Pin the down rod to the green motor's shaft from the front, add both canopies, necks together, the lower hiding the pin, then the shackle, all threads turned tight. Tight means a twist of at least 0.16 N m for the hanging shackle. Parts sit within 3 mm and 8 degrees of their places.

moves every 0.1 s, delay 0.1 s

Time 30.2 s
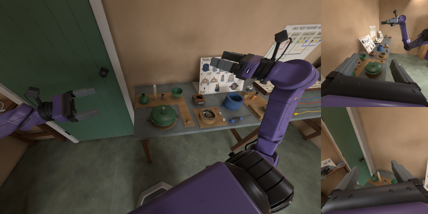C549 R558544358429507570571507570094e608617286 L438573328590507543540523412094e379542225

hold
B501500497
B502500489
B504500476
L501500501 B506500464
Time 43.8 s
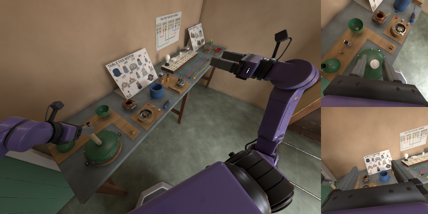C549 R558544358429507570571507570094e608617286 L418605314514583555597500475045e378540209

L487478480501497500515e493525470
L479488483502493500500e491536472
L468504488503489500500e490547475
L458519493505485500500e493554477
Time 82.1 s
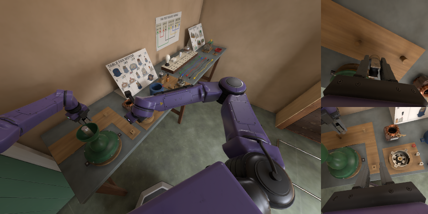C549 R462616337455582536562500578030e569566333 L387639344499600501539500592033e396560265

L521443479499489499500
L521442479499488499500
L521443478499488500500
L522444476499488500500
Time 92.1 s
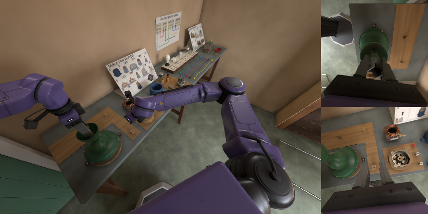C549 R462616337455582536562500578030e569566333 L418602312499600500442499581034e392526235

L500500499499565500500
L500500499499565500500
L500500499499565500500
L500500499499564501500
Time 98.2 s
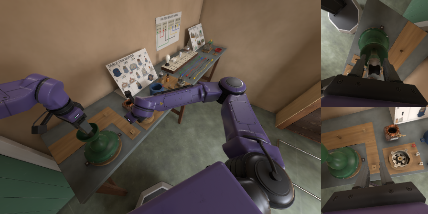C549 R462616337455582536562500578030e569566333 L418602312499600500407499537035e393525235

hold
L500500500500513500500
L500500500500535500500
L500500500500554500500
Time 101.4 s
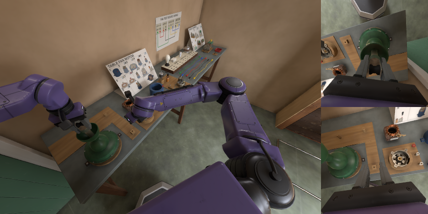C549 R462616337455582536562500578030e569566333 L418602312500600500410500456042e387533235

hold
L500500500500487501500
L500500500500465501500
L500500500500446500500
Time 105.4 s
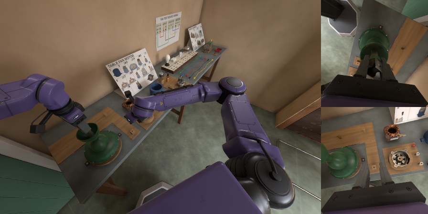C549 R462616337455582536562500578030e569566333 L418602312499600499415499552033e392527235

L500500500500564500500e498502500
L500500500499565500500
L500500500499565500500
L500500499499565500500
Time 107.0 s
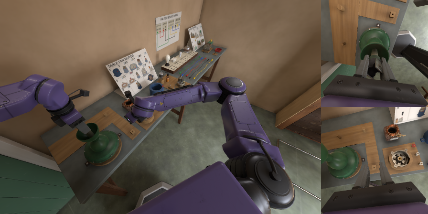C549 R462616337455582536562500578030e569566333 L418603312500600500574500432033e388532235

L500500500500565501500
L500500500500565500500
L500500500499565500500
L499500500499565500500
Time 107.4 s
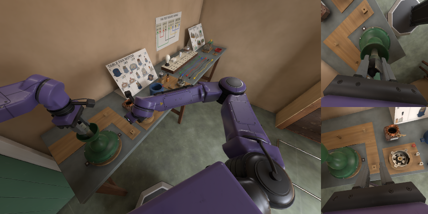C549 R462616337455582536562500578030e569566333 L418603312499600500499500400033e387532235

L500500499499565500500
L500500499499565500500
L500500499499561501500
L499500499499541501500
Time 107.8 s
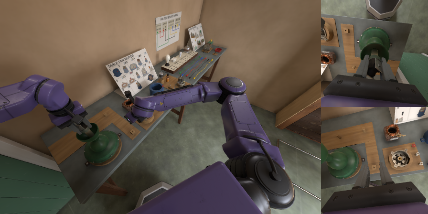C549 R462616337455582536562500578030e569566333 L418603312500600501425500434033e387533235

L499500499499519501517
hold
hold
hold
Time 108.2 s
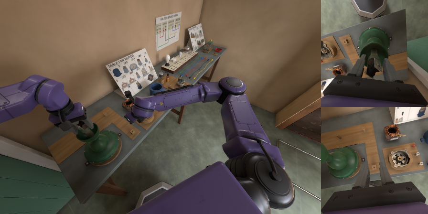C549 R462616337455582536562500578030e569566333 L418603312499600500410500456050e386534235

L501500500500496500500e503496501
L501500500500478500500
L500500500500457500500
L500500500500443500500
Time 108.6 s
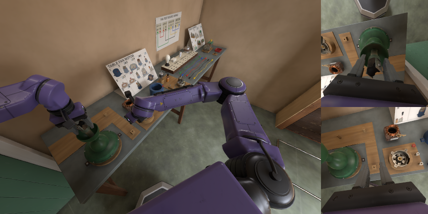C549 R462616337455582536562500578030e569566333 L418603312499600500419499442050e387533235

L500500500500439500500
L500500500501439500500
L500500500501439500500
L500500500501439500500
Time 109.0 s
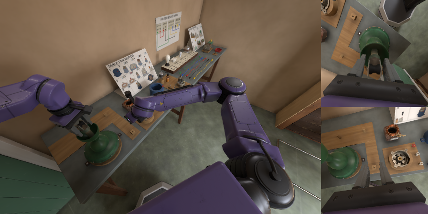C549 R462616337455582536562500578030e569566333 L418603312499600500483500401050e388532235

L500500500501439500500
L500500500501438500500
L500499499500438500500
L500499499500439500500
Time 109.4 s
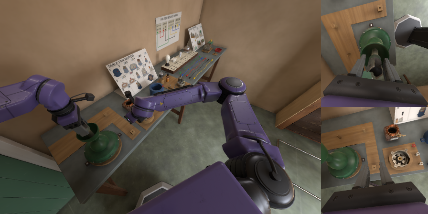C549 R462616337455582536562500578030e569566333 L418603312499600500559501419050e388532235

L500500500501439500500
L500500500501439500500e503496500
L500500500501438500500
L500499500500439500500
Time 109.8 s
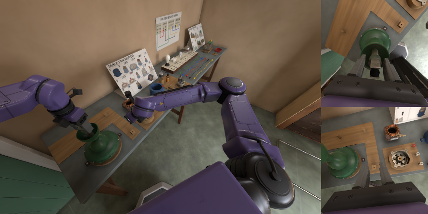C549 R462616337455582536562500578030e569566333 L418603312499600500599501485050e388531235

L501500500500439500500
L500500500500439500500
L500500500501438501500
L500500500501438501500
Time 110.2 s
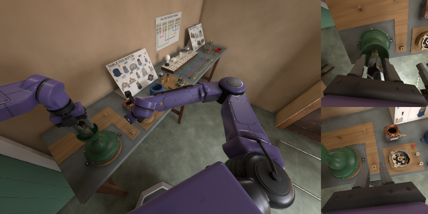C549 R462616337455582536562500578030e569566333 L418603312500600500580501560050e389530235

L500500500500439500500
L500500500500439500500
L500500500501439500500
L500500500501438500500e505494499
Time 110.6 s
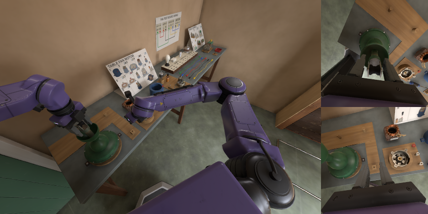C549 R462616337455582536562500578030e569566333 L418603312499600500513501599050e390529235

L500500500501438500500
L500499499500439500500
L500499500500443500500
L500500500500461500500
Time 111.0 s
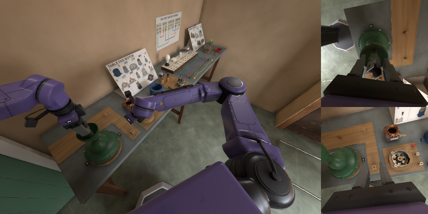C549 R462616337455582536562500578030e569566333 L418602312499600500439499579050e391527235

L500500500500481500500
hold
hold
hold
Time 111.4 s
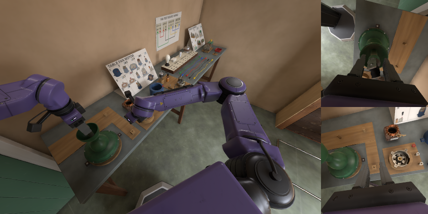C549 R462616337455582536562500578030e569566333 L418603312499600500420499560050e392526235

L500500500500501500460
L500500500500500500460
L500500500500500500464
hold
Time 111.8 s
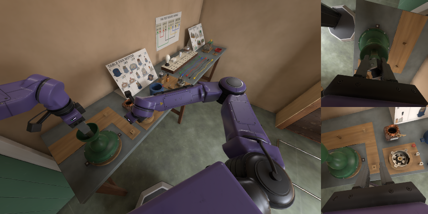C549 R462616337455582536562500578030e569566333 L418602312499600500421499561033e392527235

L500500500500512500500
L500500500500533500500
L500500500500551500500
L500501500499559500500
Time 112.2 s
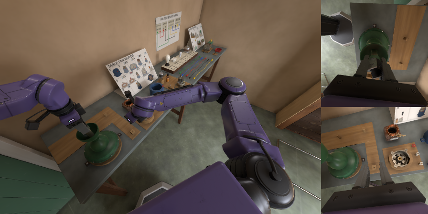C549 R462616337455582536562500578030e569566333 L418602312499600500438499579033e391527235

L500501500499561500500
L500501499499561500500
L500501499499561500500
L500501499499561500500
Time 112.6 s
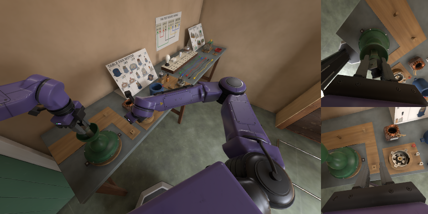C549 R462616337455582536562500578030e569566333 L418603312499600501512500599033e390529235

L500500499499561500500
L500500499499562501500
L500500499498562501500
L499500499498561501500
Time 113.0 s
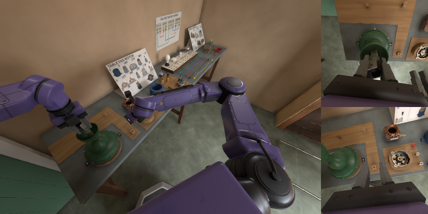C549 R462616337455582536562500578030e569566333 L418603312500600501579500561033e389530234

L499501499499561501500
L499501499499561501500
L499501499499561501500
L499501500499561501500
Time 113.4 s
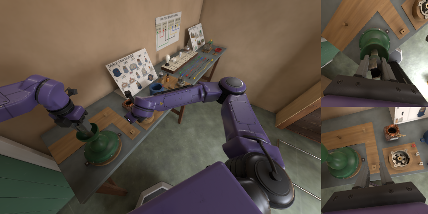C549 R462616337455582536562500578030e569566333 L418603312500600500599500487033e388531235

L499501500499561501500
L499501500499562501500
L499501499499561501500
L498501499499561501500
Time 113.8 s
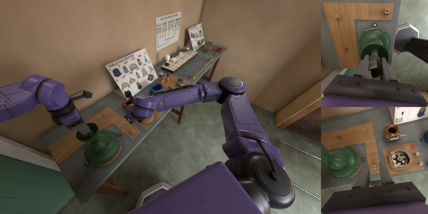C549 R462616337455582536562500578030e569566333 L418603312500600500560500420033e387532235

L498501499499561501500
L499501500499562501500
L499501500499556501500
L499500500499546501500
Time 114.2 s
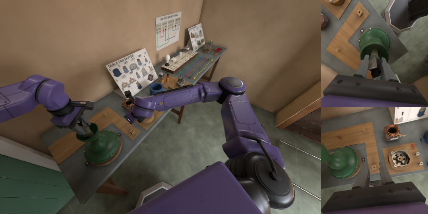C549 R462616337455582536562500578030e569566333 L418603312500600500485500401033e387533235

L499500500499537501500
L499500500499533501500
L499500499500527501500
L499500499500516501500
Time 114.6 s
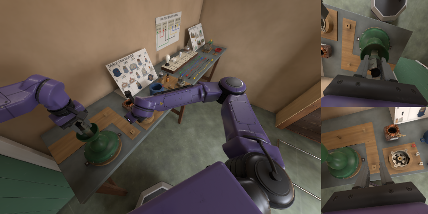C549 R462616337455582536562500578030e569566333 L418603312500600500441500419033e387533235

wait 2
L499500500
hold
L499500500499496501500
L499500500500487501500e503496501
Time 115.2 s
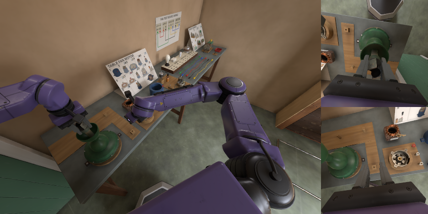C549 R462616337455582536562500578030e569566333 L418603312500600500435500424033e386533235

L499500500500484501500
L499500500500489501500
L499500500500495501517
hold
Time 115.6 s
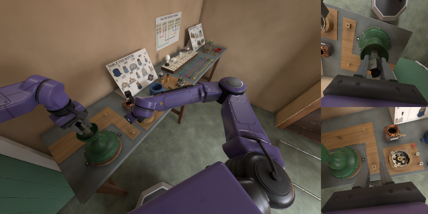C549 R462616337455582536562500578030e569566333 L418603312500600500447500415033e387533235

hold
hold
L500495500
L500487500
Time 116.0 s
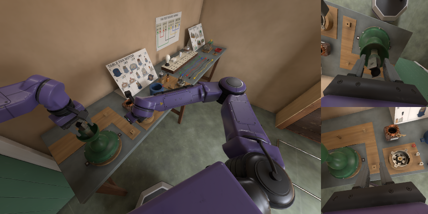C549 R462616337455582536562500578030e569566333 L418603312499600500448500414050e387532235

L500475500
L501462500
L506456500500498499500
L514458500501495498500
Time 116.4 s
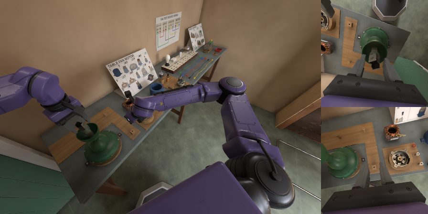C549 R462616337455582536562500578030e569566333 L418595312499600500448500414050e389530234

L525469500501491497500
L535482500502486496500
L542491500503483494500
L545496500503481494500
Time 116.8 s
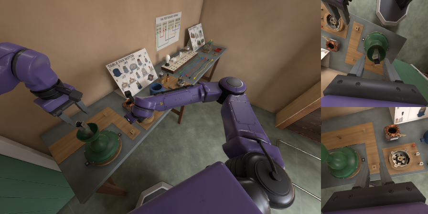C549 R462616337455582536562500578030e569566333 L426582312502600502458503409050e392525233

L541496499503483494500
L535497499503485495500
L527498500502489496500
L520499500501492497500
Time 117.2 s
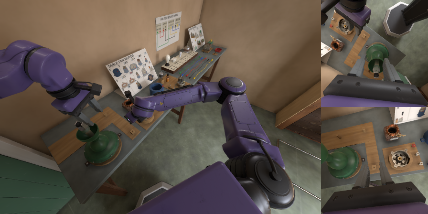C549 R462616337455582536562500578030e569566333 L441581312508599507479509403050e394524235

L512499500501495498500
hold
hold
hold
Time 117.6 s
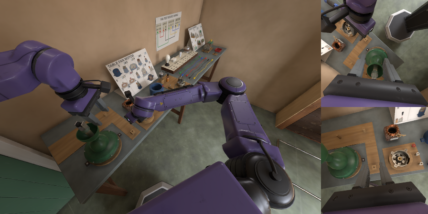C549 R462616337455582536562500578030e569566333 L446580312510599509487510401050e395524236

hold
hold
hold
hold
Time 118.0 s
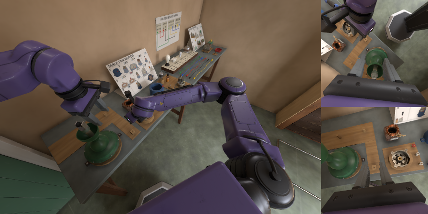C549 R462616337455582536562500578030e569566333 L446580312510599509487511401050e395524236

L500500500
hold
hold
hold
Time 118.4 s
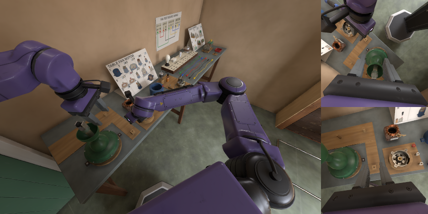C549 R462616337455582536562500578030e569566333 L446580312510599509487511401050e395524237

done
